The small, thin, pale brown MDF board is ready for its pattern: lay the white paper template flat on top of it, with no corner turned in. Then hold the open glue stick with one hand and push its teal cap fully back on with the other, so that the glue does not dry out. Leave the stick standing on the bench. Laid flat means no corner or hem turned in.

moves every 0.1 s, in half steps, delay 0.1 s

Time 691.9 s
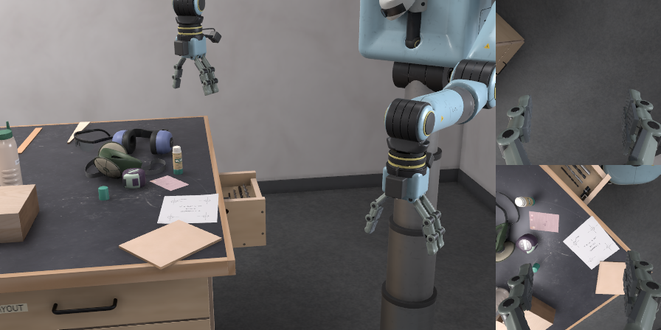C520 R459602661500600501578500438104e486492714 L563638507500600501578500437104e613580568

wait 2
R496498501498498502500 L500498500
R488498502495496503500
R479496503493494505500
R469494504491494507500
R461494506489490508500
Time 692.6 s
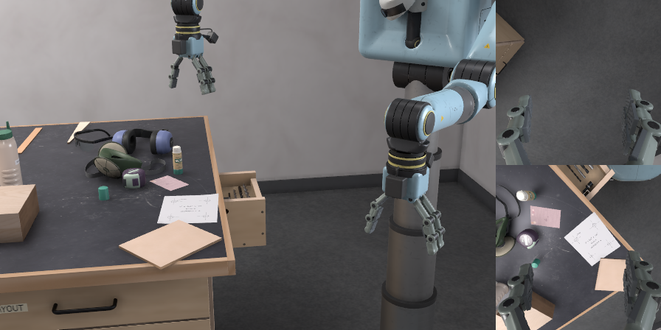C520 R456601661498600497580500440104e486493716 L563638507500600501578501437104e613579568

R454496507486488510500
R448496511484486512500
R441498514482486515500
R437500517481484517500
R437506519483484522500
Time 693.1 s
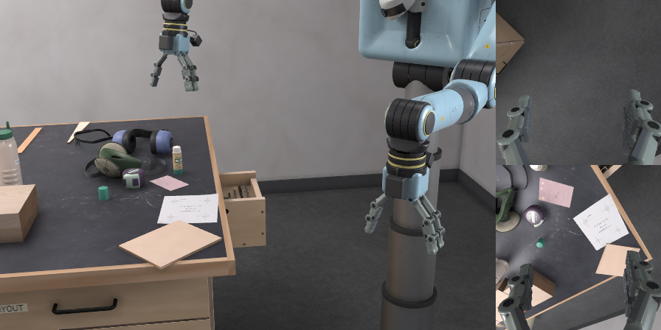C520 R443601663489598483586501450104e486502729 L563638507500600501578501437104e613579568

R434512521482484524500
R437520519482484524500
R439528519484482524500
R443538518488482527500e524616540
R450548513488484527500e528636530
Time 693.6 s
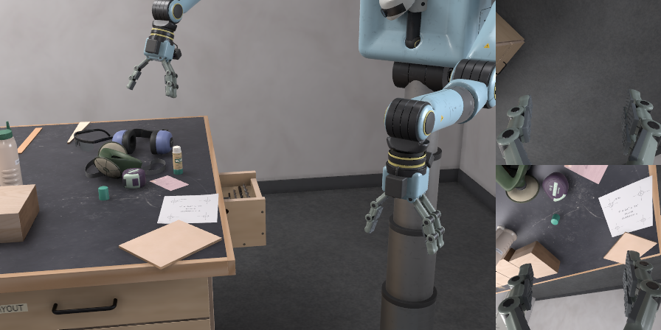C520 R427605668475591466592512463104e490523743 L563638507500600501578501437104e613579568

R457560502490484527500
R467568493492484527500
R477578480494482525500
R487584466498482526500
R495588451500482526500
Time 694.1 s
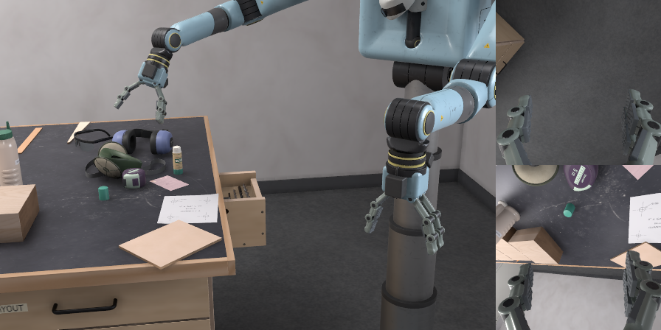C520 R418622667463581455593529477104e497557745 L563638507500600501578500437104e613579568

R504590434502480527500
R510586421504478527500
R516582407508478529500
R521574396509478532500
R529564387511478532500 L502500500
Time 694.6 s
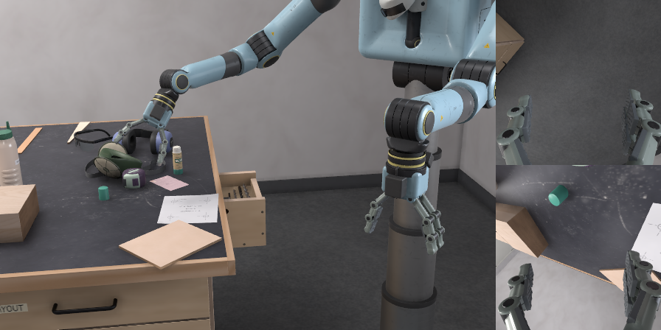C520 R419644649454574450586550496104e507586727 L563638507500600501578500437104e613579568

R536552380513476532500
R543542375515474533500
R549530372513474532500
R551520372512476530500
R554510379512476528500
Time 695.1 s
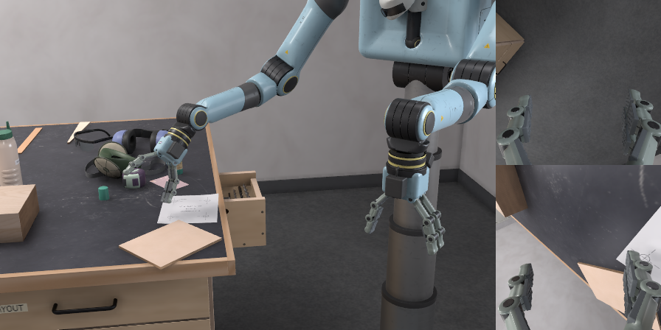C520 R429656618447566447568571520104e518601701 L563638507500600501578500437104e613579568

R553500385510476526500
R552494394509478522500
R548490408507482519500
R544490424508484515500
R535490438506486513500
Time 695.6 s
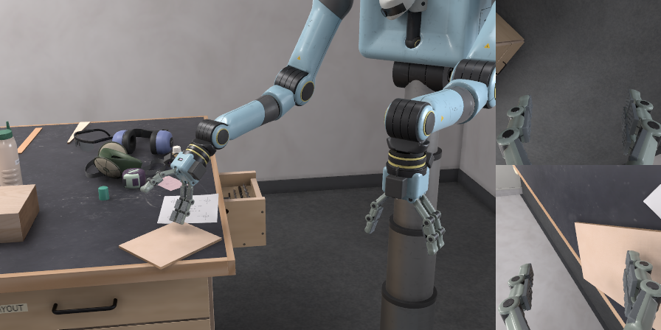C520 R441656591444560443547580538104e527604680 L563638507500600501578500437104e613579568

R527492453503490510500
R518494472501494506500
R508496487
hold
hold
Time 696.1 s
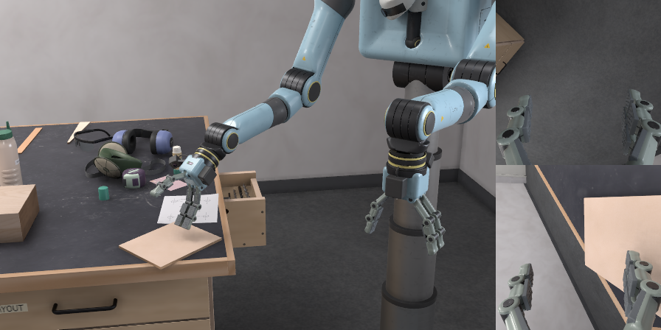C520 R446654582444558441540581543104e531604673 L563638507500600501578500437104e613579568

R500498502
hold
R500502500500500500479
R498512498
R497520493500500500460
R497524493500500500466
R495524491500500500460
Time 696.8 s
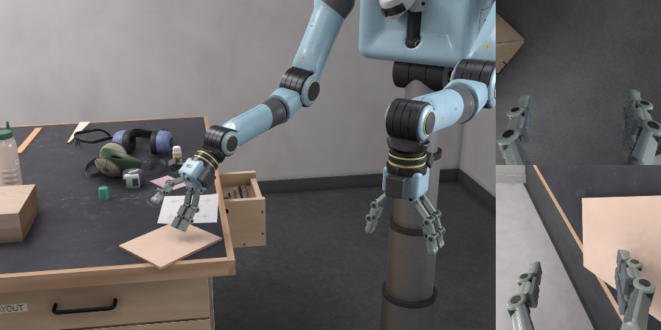C520 R446657582445558441540581543083e530603672 L563638507500600501578500437104e613579568

R497528493500500500471
R497530493500500500476
R497540495
R497544495
R500546498
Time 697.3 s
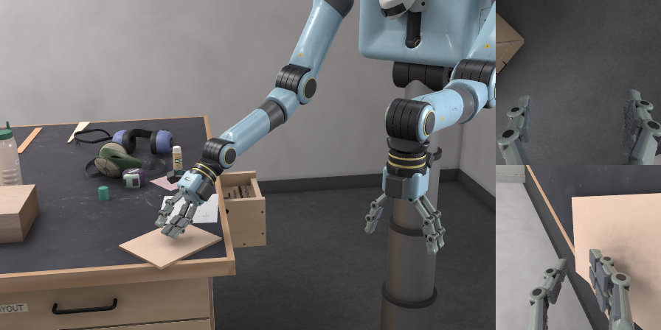C520 R444664580445558440539581543030e527600666 L563638507500600501578500437104e613579568

R502538498
R507530493
R509518483
R509510477
R507498481
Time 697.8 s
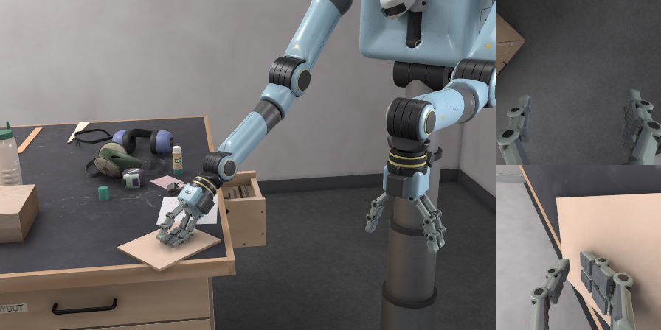C520 R444671577444557440539582542024e522592658 L563638507500600501578500437104e613579568

R507474491
R504452499
R501454504
R500474502
hold
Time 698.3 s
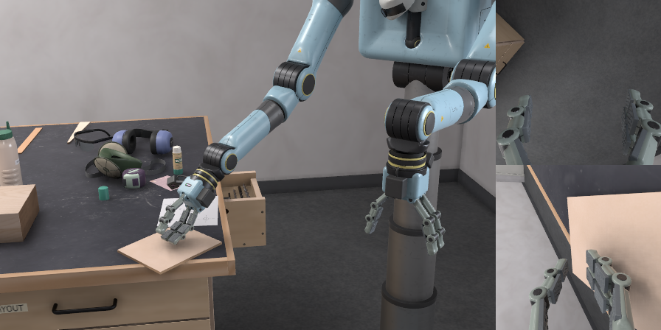C520 R445664575445558441540581543029e526597662 L563638507500600501578500437104e613579568

hold
hold
hold
hold
R502498502
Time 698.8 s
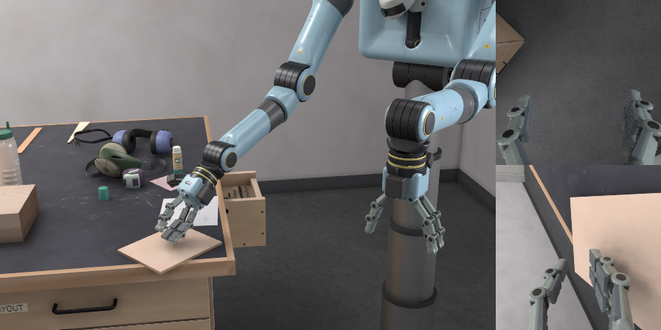C520 R445664575445558440540581543030e526597662 L563638507500600501578500437104e613579568

hold
hold
hold
R505498545
R511500589
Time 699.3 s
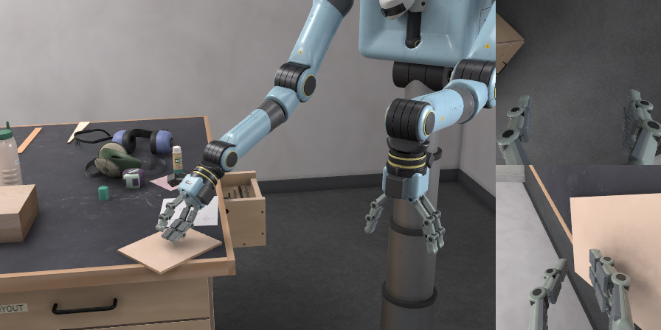C520 R445664575445558440540581543030e527598662 L563638507500600501578500437104e613579568

R517502620
R515496617
R515500615498500502500
R514500613
R513500615
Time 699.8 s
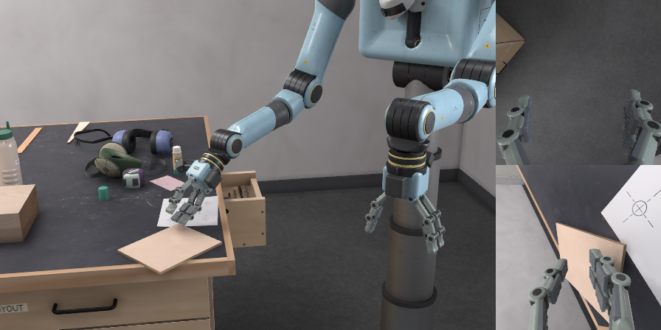C520 R449663601445558441540581543030e534609689 L563638507500600501578501437104e613579568

R514500613
R512512599
R509526574
R506536541
R503540519
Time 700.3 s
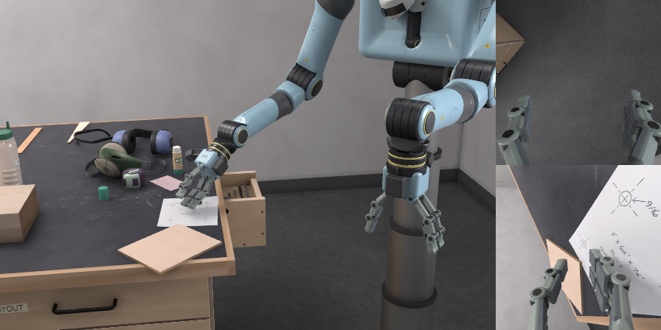C520 R452665626444558440539582542030e537608714 L563638507500600501578501437104e613579568

R500528512
R499518522
R499512536
R500508542
R500506530
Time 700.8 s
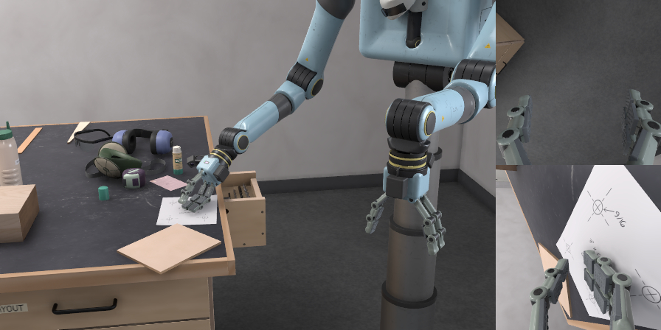C520 R452671631444557440539582542027e537608716 L563638507500600501578501437104e613579568

hold
hold
hold
hold
R506502503500516498500
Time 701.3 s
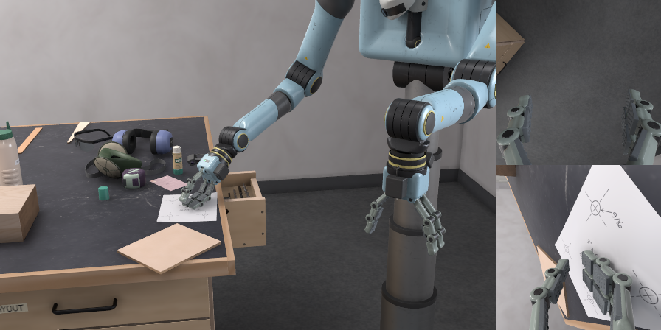C520 R452671635444557440539582542026e537607719 L563638507500600501578501437104e613579568

R510504503500530498500
R514502504500538500500
R514502504502540500500
R512502504500542500500
R511502506500544500500
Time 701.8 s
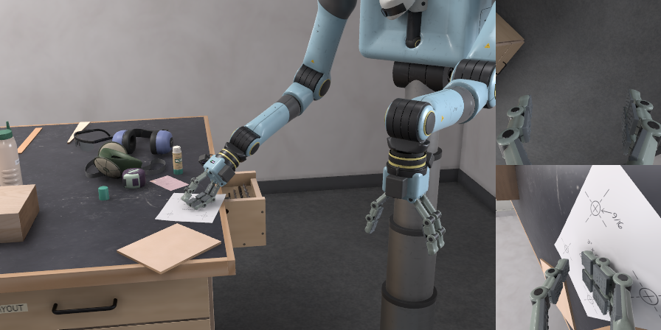C520 R454671635433558454547582533026e544610715 L563638507500600501578500437104e613579568

R513502506500544500500
R514500504500544500500
R514500504500544500500
R513500506500544500500
R513502506500542500500
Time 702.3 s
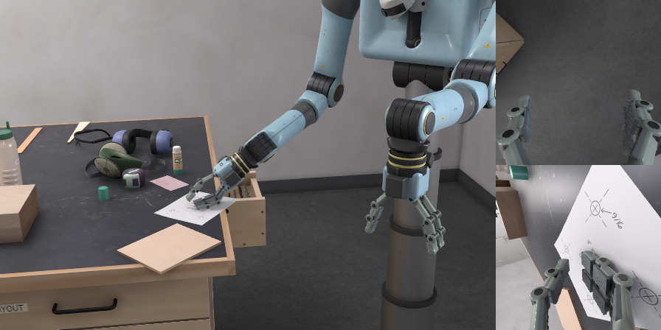C520 R457671636420557481556582513026e552613704 L563638507500600501578500437104e613579568

R513502506500542500500
R514502504500538498500
R512500504502530498500
R511480506502516502500
R513458508499502506500
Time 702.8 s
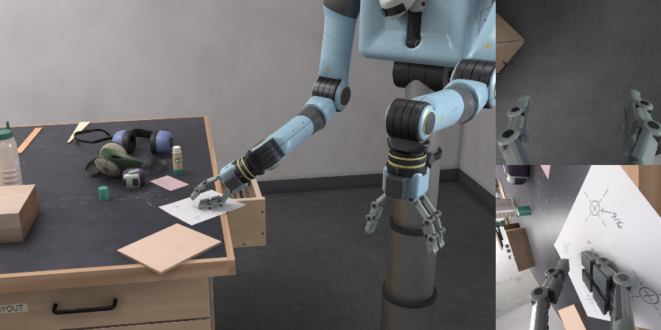C520 R460671637419558507557582495026e554613691 L563638507500600501578500437104e613579568

R528458518496488512500
R542476528495476519503
R553492536497470524500
R553496536496468526505
R554496534496468528500
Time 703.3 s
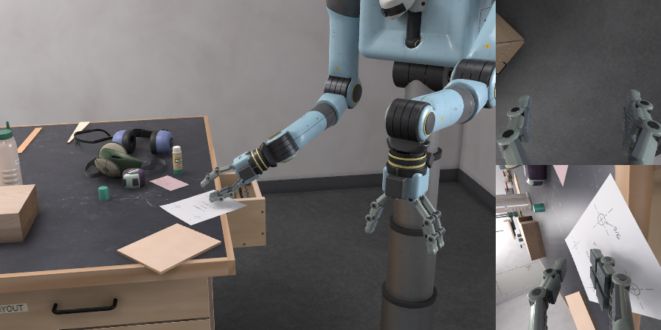C520 R468665642413548496548588499034e566614703 L563638507500600501578501437104e613579568

R556496534496468528500
R558496535496466526500
R558496533494466525503
R554508530494468525500
R549524527497472522500
